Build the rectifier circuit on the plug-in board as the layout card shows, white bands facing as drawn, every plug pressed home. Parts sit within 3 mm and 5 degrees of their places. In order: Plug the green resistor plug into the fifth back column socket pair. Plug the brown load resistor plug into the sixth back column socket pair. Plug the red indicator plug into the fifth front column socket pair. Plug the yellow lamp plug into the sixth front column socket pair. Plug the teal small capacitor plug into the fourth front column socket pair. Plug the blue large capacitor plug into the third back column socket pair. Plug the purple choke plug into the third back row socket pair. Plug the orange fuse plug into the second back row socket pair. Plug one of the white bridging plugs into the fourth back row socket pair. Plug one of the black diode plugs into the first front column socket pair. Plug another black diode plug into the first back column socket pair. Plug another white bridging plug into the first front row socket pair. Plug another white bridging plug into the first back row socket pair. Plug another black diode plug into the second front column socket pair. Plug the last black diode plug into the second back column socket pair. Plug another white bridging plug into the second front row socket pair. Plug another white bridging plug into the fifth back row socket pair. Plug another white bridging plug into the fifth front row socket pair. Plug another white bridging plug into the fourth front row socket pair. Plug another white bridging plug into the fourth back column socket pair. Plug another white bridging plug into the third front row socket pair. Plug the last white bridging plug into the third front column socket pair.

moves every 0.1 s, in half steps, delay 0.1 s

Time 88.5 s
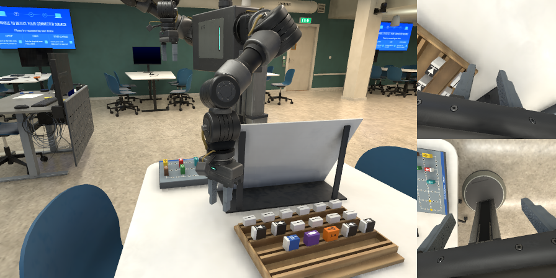C519 R456509566500600500447500585110e406429602 L513596391499600500433499574036e548487426

L605490452499530501500
L604492450499530499500e548502502
L604496450499530499500e541508504
L602502452499532499500e530518504
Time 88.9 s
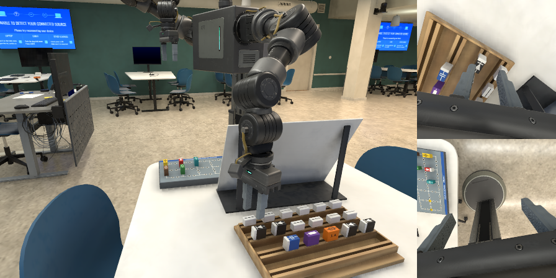C519 R456509566500600500447500585110e406429602 L531594382499600500447500585036e557487426

L594512452500534500500e510528504
L574526461500532500500
L545538474499528499500
L521534487499518499500
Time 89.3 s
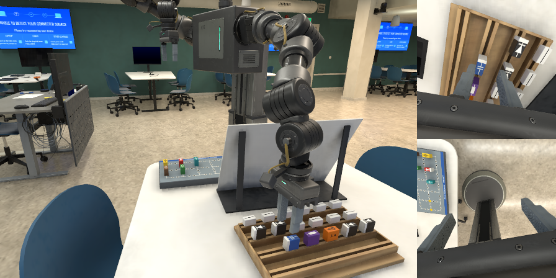C519 R456509566500600500447500585110e406429602 L549598373499600500467500594036e560492427

hold
L501504499500502500500
hold
hold
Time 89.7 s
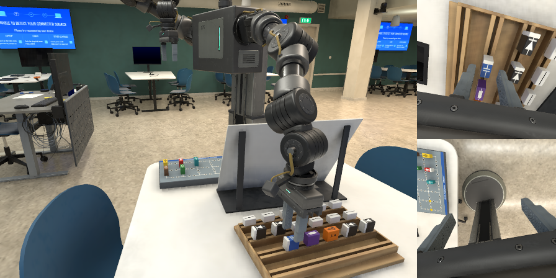C519 R456509566500600500447500585110e406429602 L550601372500600500473500596036e557497427

L501520501
L501540501
L500552503
L499542501
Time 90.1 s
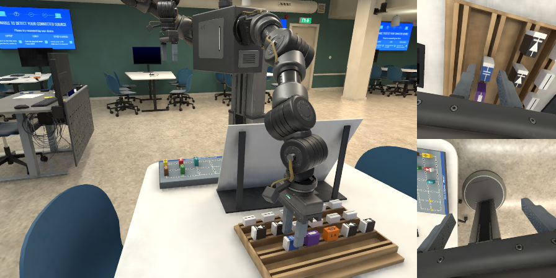C519 R456509566500600500447500585110e406429602 L550606372500600500473500596036e555501428

L500526500
L501510499499500499500
L500500500
L501498501500500500464
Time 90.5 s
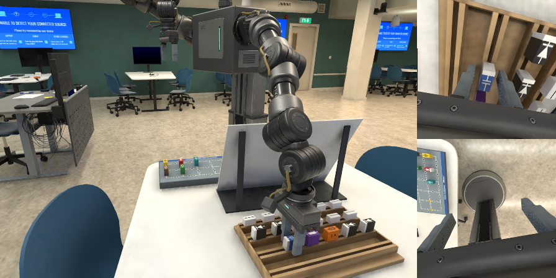C519 R456509566500600500447500585110e406429602 L550611372500600500473500596036e551508431

hold
L500500500
hold
hold
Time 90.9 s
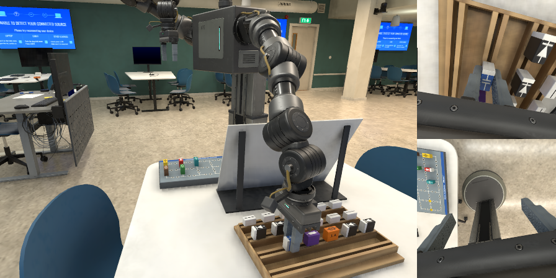C519 R456509566500600500447500585110e406429602 L550611372500600500473500596017e552508431

hold
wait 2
L500470500499498499500
L494440503499494499500
L472416512500486500500
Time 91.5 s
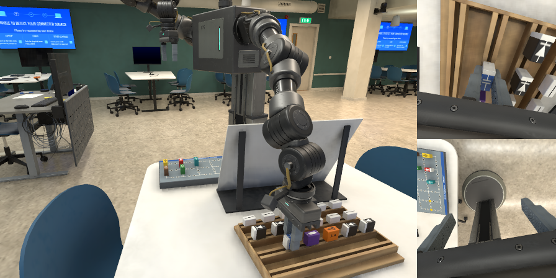C519 R456509566500600501447500585110e406429602 L550605372500600499471501596016e555501428

L445416525500476500500
L417432537499466501500
L399456547499462501500
L390478550500460500500
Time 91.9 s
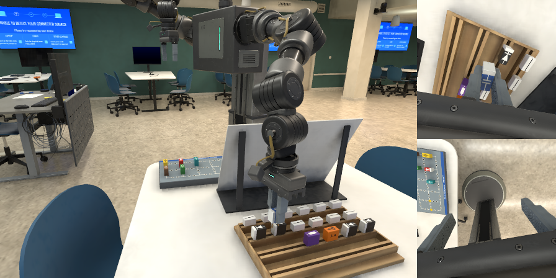C519 R456509566500600500447500585110e406429602 L539593377500600498455502589016e560489426

L388488553500460500500
L391496556500460500500
L389500560500460500500
L392504563501462501500
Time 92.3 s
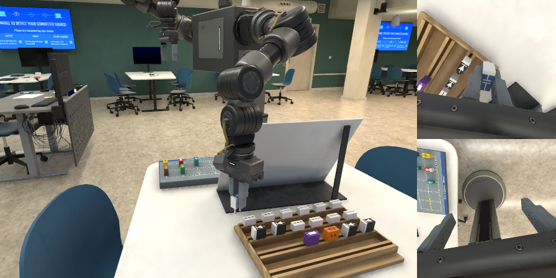C519 R456509566500600501447500585110e406429602 L517591388500600498432502574016e555488426

L394504567501462501500
L401504571504462501500
L404504579504462501500e445510508
L415504588504462501500e453508508
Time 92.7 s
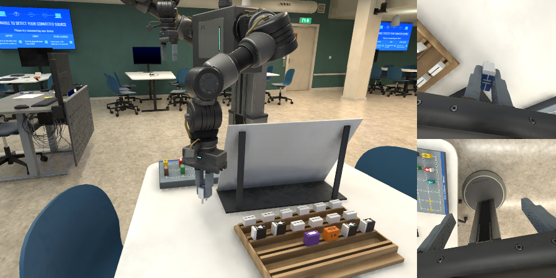C519 R456509566500600501447500585110e406429602 L496592401500600499415500553016e544491426

L425500597503462503500
L444498607503464503500
L462496614503466503500
L485496622503468503500
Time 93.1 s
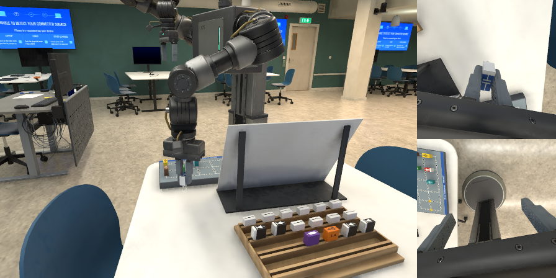C519 R456509566500600501447500585110e406429602 L482592424498600501404498528016e536494428

L506496620503472503500
L525496621503476503500
L539498615503478500500e513512501
L550502612501480499500e507510501
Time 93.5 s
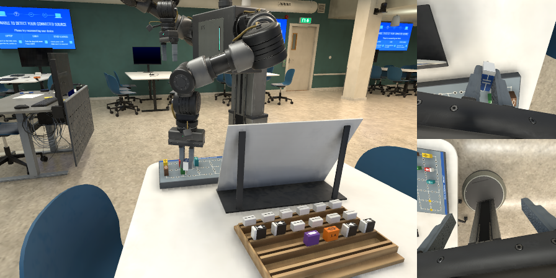C519 R456509566500600501447500585110e406429602 L485591448496600501401496510016e539496428

L556506609501482499500
L561508607500482497500
L565512602500482497500
L564518595500480497500e475526512
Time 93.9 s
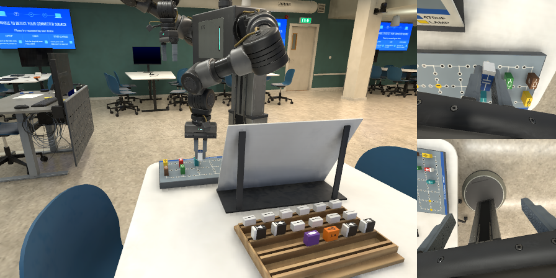C519 R456509566500600501447500585110e406429602 L495592467497600500400497499016e539499429

L559524582500478494500e462524513
L545526563500478494500e465524513
L529526539500482497500e480524512
L513516518500488500500e493516507
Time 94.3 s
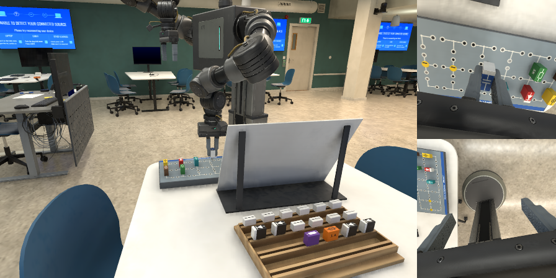C519 R456509566500600500447500585110e406429602 L506597482500600500401500485016e534505431

hold
L500500500
hold
hold
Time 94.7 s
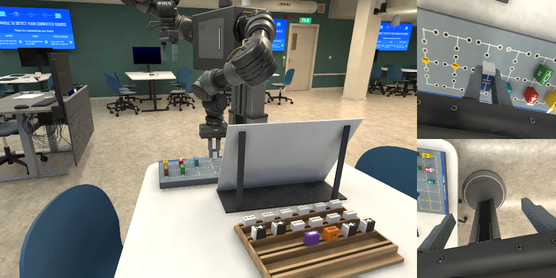C519 R456509566500600501447500585110e406429602 L507598483500600500402500481016e533507432

L500518500
L501536501501500499500
L503552503
L501554501500500500500
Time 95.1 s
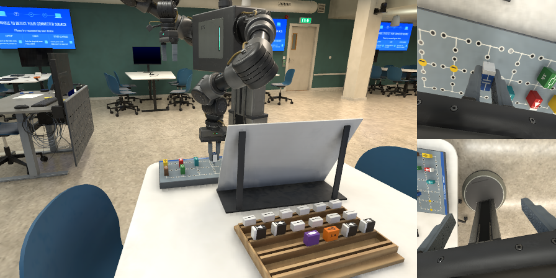C519 R456509566500600500447500585110e406429602 L507603483500600500402500481016e534509433

L501548501
L500536500
L500526500
L500520500
